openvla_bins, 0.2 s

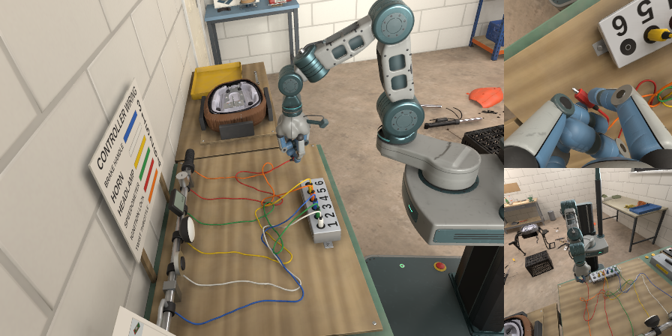R 140 -41 1169, 12 79 61, -93 30 -20, 0, tips 0 19 132, 13 0 159, 0 -19 97, -14 0 159. Base. Camera 790, -12 -79 -60

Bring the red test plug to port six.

146 143 108 125 116 121 0 128 128 128 128 128 128 128 128 128 128 128 128 128 128 128
